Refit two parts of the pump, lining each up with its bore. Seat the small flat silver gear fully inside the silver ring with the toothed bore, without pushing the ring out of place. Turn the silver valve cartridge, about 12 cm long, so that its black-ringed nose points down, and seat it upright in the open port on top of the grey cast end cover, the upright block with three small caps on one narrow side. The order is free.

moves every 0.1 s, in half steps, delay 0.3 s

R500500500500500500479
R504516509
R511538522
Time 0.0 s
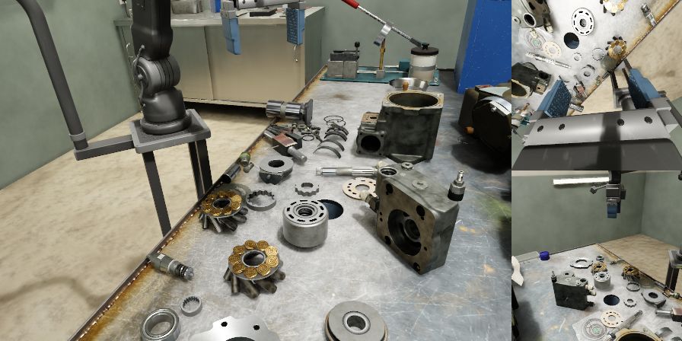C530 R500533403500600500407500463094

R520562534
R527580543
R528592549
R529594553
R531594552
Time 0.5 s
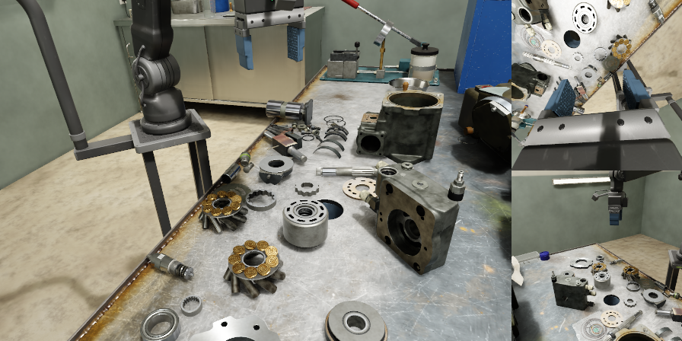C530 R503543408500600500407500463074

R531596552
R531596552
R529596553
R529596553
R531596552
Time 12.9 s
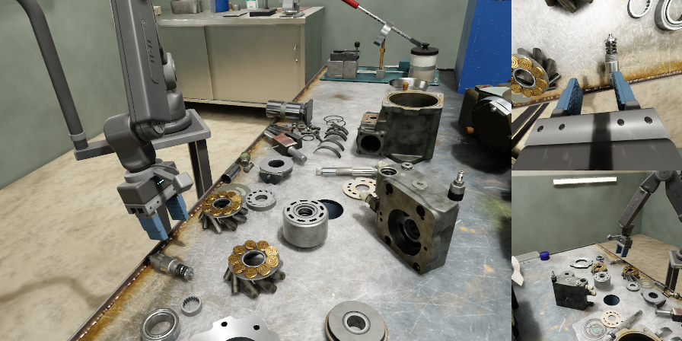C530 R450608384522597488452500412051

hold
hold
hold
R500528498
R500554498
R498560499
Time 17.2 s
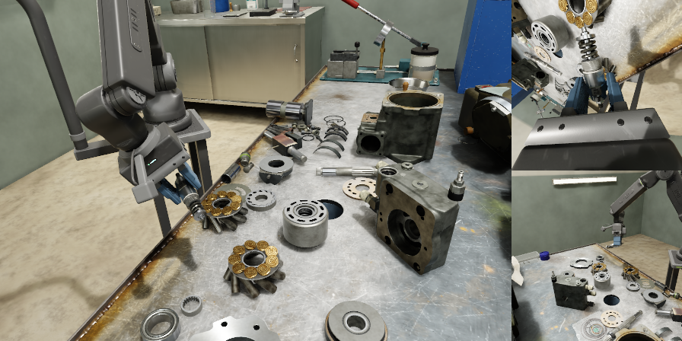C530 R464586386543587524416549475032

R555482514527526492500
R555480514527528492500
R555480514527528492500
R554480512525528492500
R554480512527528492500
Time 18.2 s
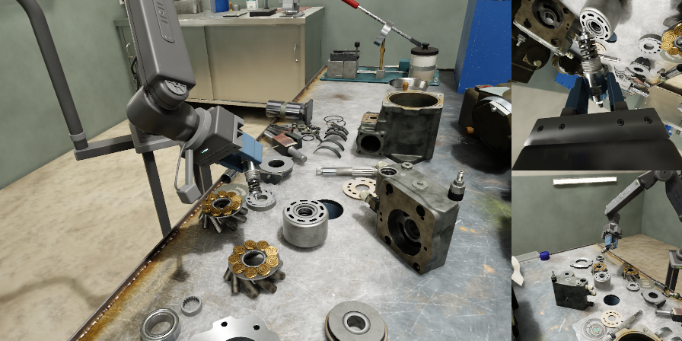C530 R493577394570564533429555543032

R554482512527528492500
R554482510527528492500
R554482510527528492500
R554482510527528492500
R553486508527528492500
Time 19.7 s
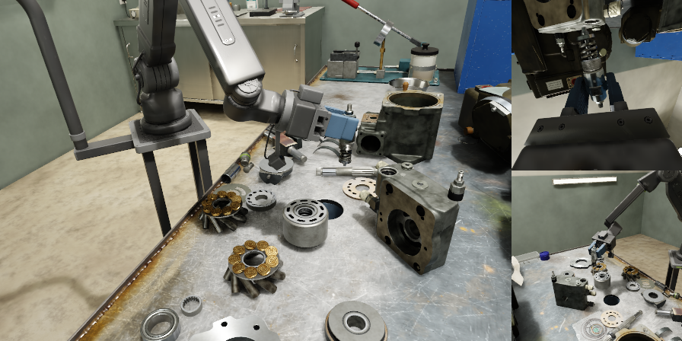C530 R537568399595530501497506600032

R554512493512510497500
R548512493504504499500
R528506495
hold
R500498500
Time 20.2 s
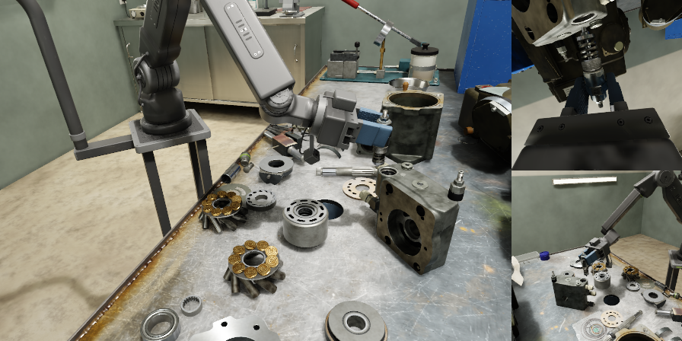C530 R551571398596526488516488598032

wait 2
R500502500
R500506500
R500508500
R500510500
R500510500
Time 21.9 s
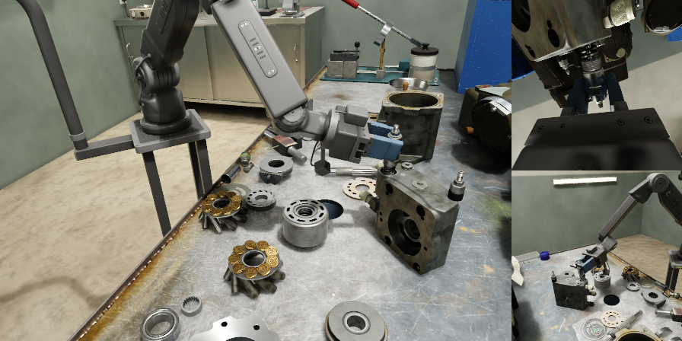C530 R555577397596526488516488598032

R501504504
R501504506
R501502504
R500502502
R500502498
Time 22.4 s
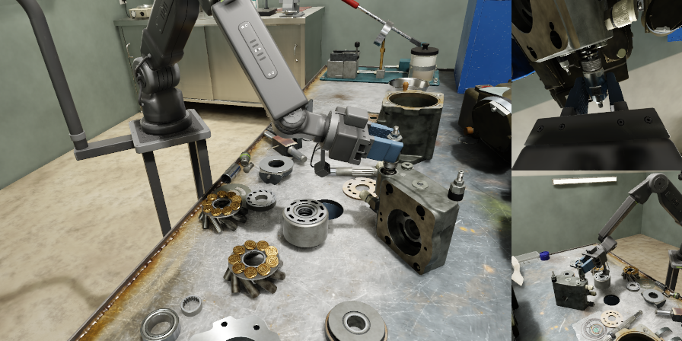C530 R555578397596526488516488598032

R499502496
R499502494
R499500494
R499500494498500499500
R500502498494500499500
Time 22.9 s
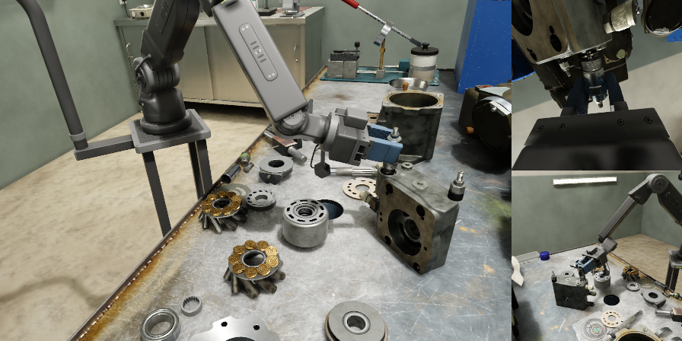C530 R555579397596526488516488598032

R500504502490502500500
R501506504488502501500
R501506504488500503500
R501506506488500503500
R501506506488500501500
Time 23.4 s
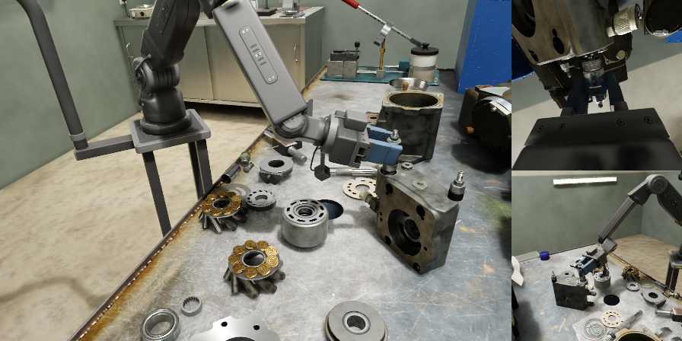C530 R555580397596526487516490598032

R501508506492500500500
R500508502
hold
R498504500
hold
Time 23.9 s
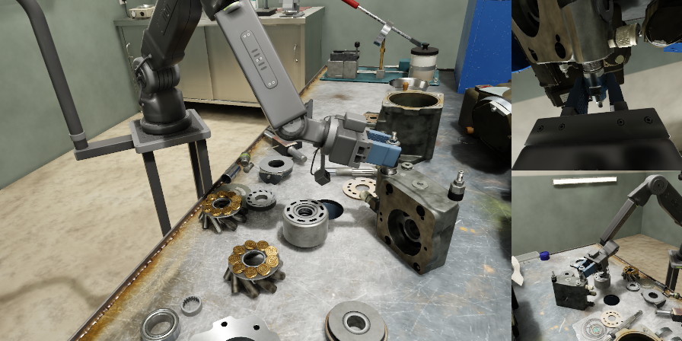C530 R555582399595526485516500599032

hold
R500498500500500500500
hold
hold
hold
R500500500500500500525
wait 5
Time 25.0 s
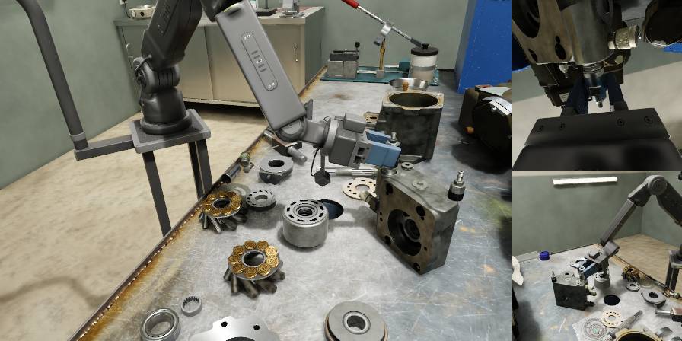C530 R555582399596525485516500599032

hold
hold
hold
hold
hold
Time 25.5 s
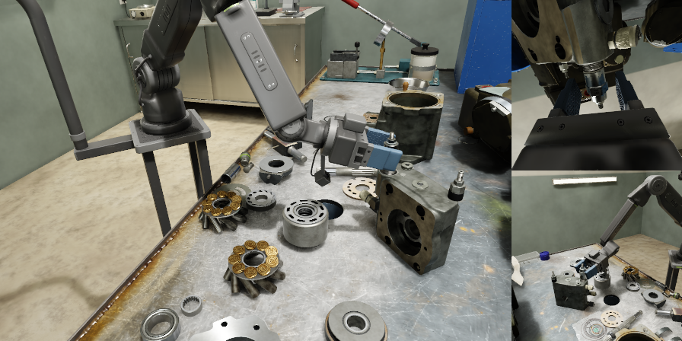C530 R555582399596525485516500599057

R476494504500500502500
R452486507
R432472510
R427460513
R429450513
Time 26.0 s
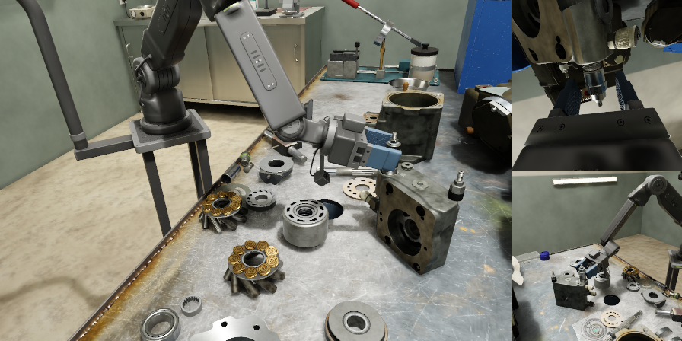C530 R554582399595526485516500599057

R439446510
R454452507
R468464504
R482482502
hold
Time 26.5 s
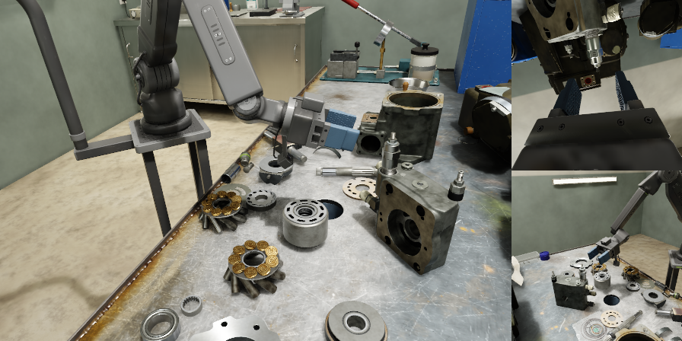C530 R536571402595526485516500599057

R500500500
hold
hold
hold
hold
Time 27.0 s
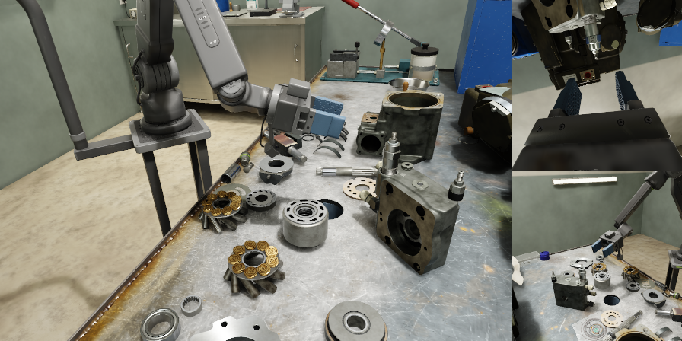C530 R531566403595526485516500599057

hold
hold
hold
hold
hold
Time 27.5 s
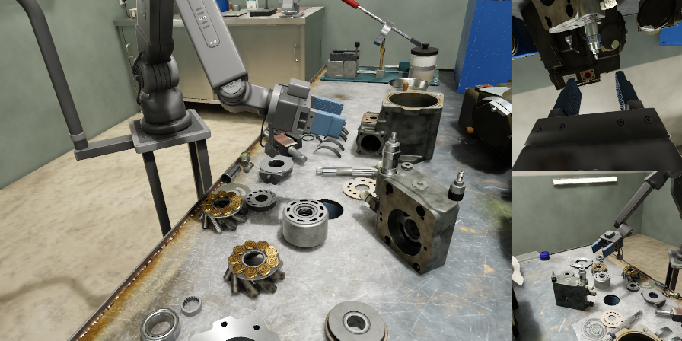C530 R532566403595526485516500599057

hold
hold
hold
hold
hold
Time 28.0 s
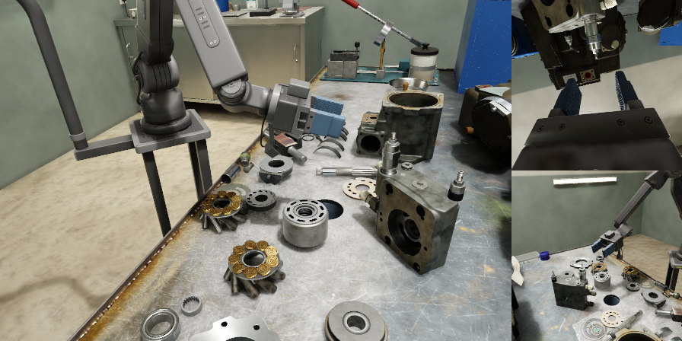C530 R532566403595526485516500599057

hold
hold
hold
hold
hold
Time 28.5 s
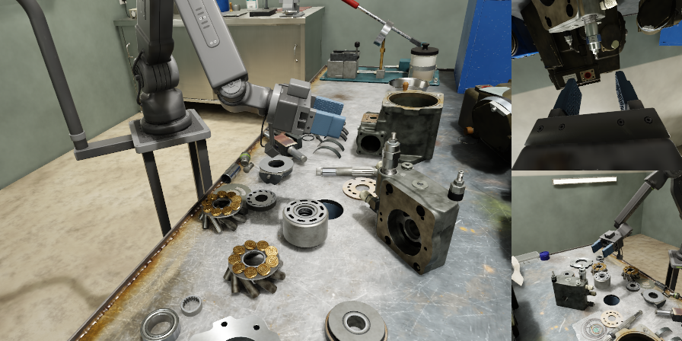C530 R532566403595526485516500599057

hold
hold
hold
hold
hold
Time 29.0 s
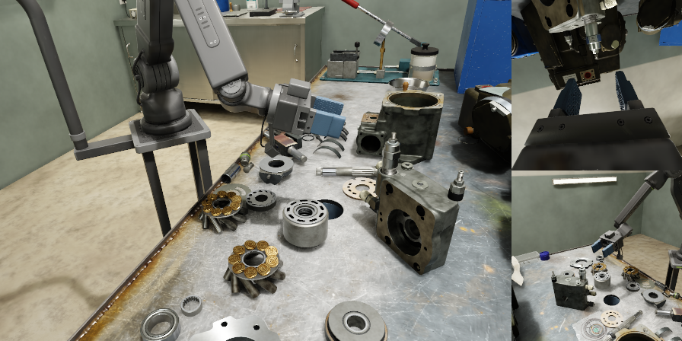C530 R532566403595526485516500599057

done
